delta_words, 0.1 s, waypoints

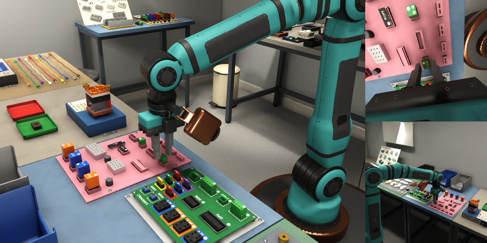R -52 473 763, -1 100 0, 82 0 58, 26. Camera 512, 0 45 89, 100 0 0

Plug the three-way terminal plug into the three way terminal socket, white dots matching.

R down 9 tipaway 0
